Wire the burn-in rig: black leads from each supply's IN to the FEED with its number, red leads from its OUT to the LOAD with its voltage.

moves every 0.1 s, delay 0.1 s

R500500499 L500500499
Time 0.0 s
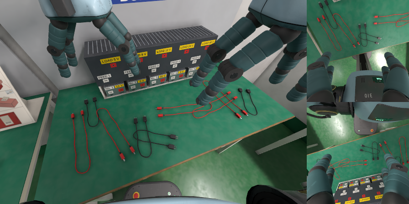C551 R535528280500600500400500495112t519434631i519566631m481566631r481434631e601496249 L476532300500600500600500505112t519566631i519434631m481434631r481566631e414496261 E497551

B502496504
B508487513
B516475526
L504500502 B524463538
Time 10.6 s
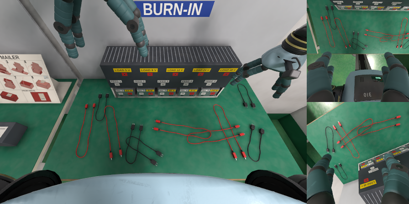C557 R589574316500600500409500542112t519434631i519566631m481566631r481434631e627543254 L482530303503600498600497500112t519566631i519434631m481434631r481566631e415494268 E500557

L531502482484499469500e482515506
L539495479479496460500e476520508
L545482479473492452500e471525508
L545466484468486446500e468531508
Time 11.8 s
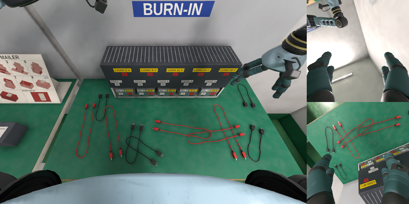C557 R589574316499600500409500542112t519434631i519566631m481566631r481434631e627543254 L496499328595477522473478594112t519566631i519434631m481434631r481566631e387524268 E500557

L414626574420451494500e478539472
L421643544428457509500e485530478
L427643516436465521500e491521485
L430635493443472529500
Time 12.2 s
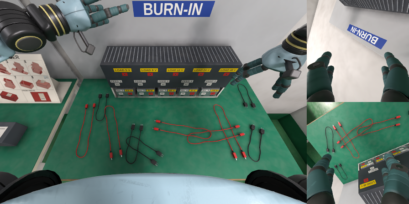C557 R589574316500600500409500542112t519434631i519566631m481566631r481434631e627543254 L468538354565515574430549551112t519566631i519434631m481434631r481566631e379538259 E500557

L432622472446480533500
L435606455449486532500
L440588443451491530500
L446570436455495527500
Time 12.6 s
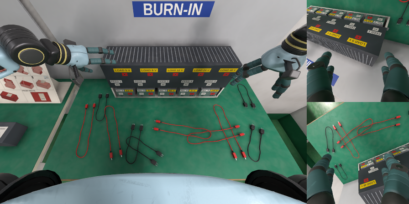C557 R589574316500600500409500543112t519434631i519566631m481566631r481434631e627543254 L445579346533573559408538505112t519566631i519434631m481434631r481566631e377542255 E500557

L453554435459497524500
L460539439463499520500
L467527447468500516500
L475517457474501512500
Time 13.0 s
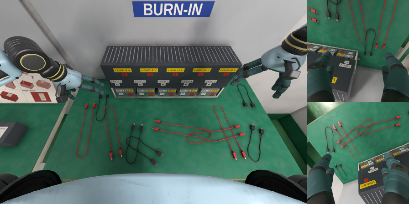C557 R589574316500600500409500543112t519434631i519566631m481566631r481434631e627543254 L430597325510597521401512491112t519566631i519434631m481434631r481566631e376544254 E500557

L482510468481501509500
L489505479488501505500
L494502489494501503500
L498501495
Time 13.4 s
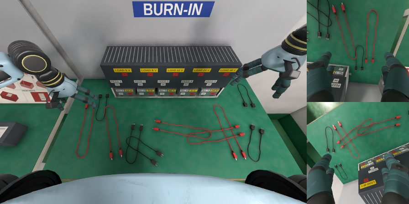C557 R589574316500600500409500543112t519434631i519566631m481566631r481434631e627543254 L424601315501600501400501491112t519566631i519434631m481434631r481566631e376545253 E500557

hold
hold
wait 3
L499499498
hold
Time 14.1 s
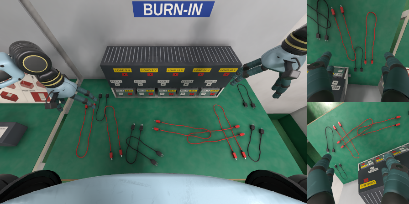C557 R589574316500600500409500543112t519434631i519566631m481566631r481434631e627543254 L424601314500600500400500491112t519566631i519434631m481434631r481566631e376545254 E500557

hold
hold
L500502510500499500500t500498500i500502500m500502500r500498500
L500507522500498499500t500488500i500512500m500512500r500488500
L499519530t500488500r500488500
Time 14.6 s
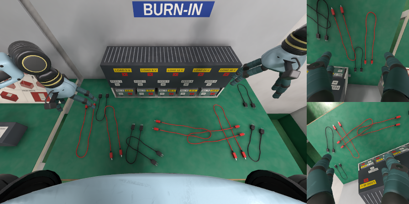C557 R589574316500600500409500543112t519434631i519566631m481566631r481434631e627543254 L423601315500600500400500491112t519566631i519434631m481434631r481566631e377545254 E500557

L499530532500497498500t500489500i500511500m500511500r500489500
L498540532501496498500t500489500i500511500m500511500r500489500
L498546534501495498500t500489500i500511500m500511500r500489500
L498549540502494498500t500489500i500511500m500511500r500489500
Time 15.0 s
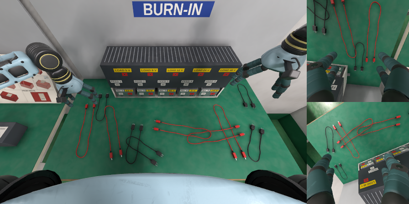C557 R589574316500600500409500542112t519434631i519566631m481566631r481434631e627543254 L423609325502600499401502488087t519551631i519448631m481448631r481552631e379545262 E500557

L499550548502494497500t500489500i500511500m500511500r500489500
L499551557502493497500t500489500i500511500m500511500r500489500
R500500499 L499550563502493497500t500489500i500511500m500511500r500489500
L499548560502494497500t500488500i500512500m500511500r500488500
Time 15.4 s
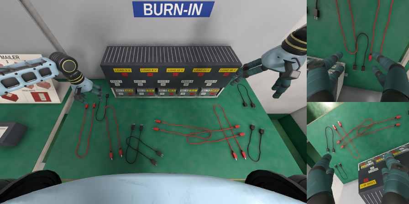C557 R589574316500600500409500543112t519434631i519566631m481566631r481434631e627543254 L423625340505600499402505481060t519537631i519461632m481461632r481539632e386548275 E500557

L500545552503495497500t500489500i500512500m500512500r500488500
L500540536503496498500t500494500i500507500m500507500r500493500
L500533522503497499500t500497499i500506499m500506499r500494499
L499521510t500496499i500506499m500505499r500494499
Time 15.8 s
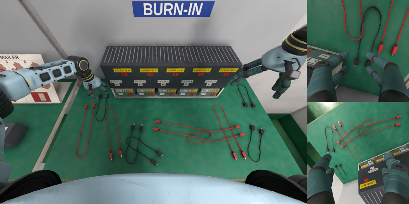C557 R589575316500600500409500543112t519434631i519566631m481566631r481434631e627543253 L423641357508600500403508475034t519524632i519473632m481473632r481527632e399557288 E500557

Lt500491497i500513496m500512496r500488496
Lt500497499i500505499m500505499r500495499
L500501499t500503501i500498501m500499501r500502501
hold
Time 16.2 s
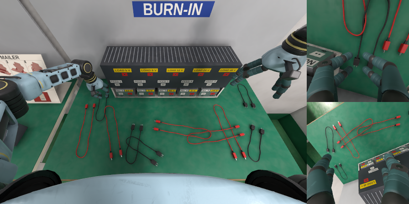C557 R589574316500600500409500543112t519434631i519566631m481566631r481434631e627543253 L422646360508600502404509474019t519517629i519482629m481481629r481518629e402561290 E500557

Li500496501r500504501
L500503500
L501510502500502500500
L501519503500503500500
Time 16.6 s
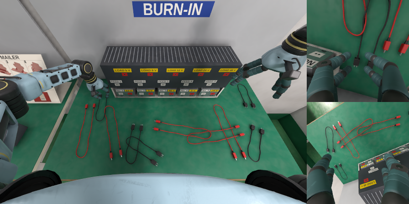C557 R589574316500600500409500543112t519434631i519566631m481566631r481434631e627543253 L423646360508600502404509474028t519522631i519478631m481478631r481523631e402561290 E500557

L501526503500503500500
L500527501
L500522500
L500515499501501500500
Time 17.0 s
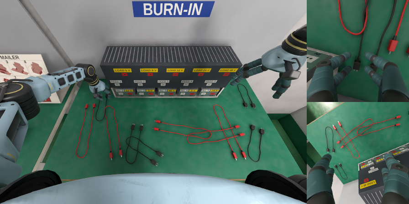C557 R589574316500600500409500543112t519434631i519566631m481566631r481434631e627543253 L423654361509600501403509477029t519522631i519477631m481478631r481523631e407566292 E500557

L500508499
hold
hold
hold
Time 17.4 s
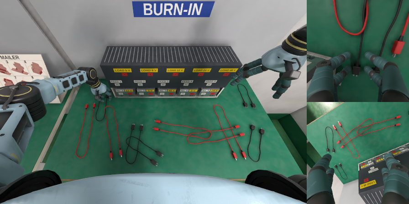C557 R589574316500600500409500543112t519434631i519566631m481566631r481434631e627543253 L423658362509600502403509478029t519522631i519477631m481478631r481523631e409568293 E500557

hold
Lt500495500i500505500m500506500r500495500
hold
L500501499m500506500
Lt500495500i500505500m500506500r500495500
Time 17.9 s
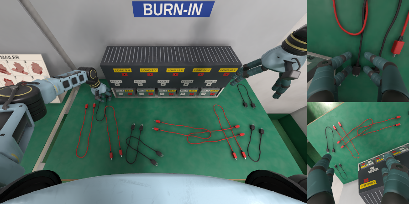C557 R589575316500600500409500543112t519434631i519566631m481566631r481434631e627543253 L423658362508600502403509478023t519520631i519480631m481481631r481520631e409568293 E500557

Lt500495500i500505500m500506500r500496500
Lt500495500i500505500m500503500r500495500
Lt500494500i500505500m500501499r500501500
Lt500495500i500505500m500500499
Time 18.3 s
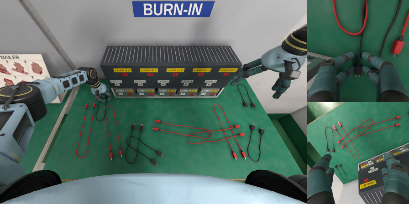C557 R589574316500600500409500543112t519434631i519566631m481566631r481434631e627543253 L423658362508600502403509478013t519515631i519486631m481485632r481517631e409568293 E500557

Lt500495500i500505500
Lt500494500i500505500
Lt500494500i500505500
Lt500494500i500505500
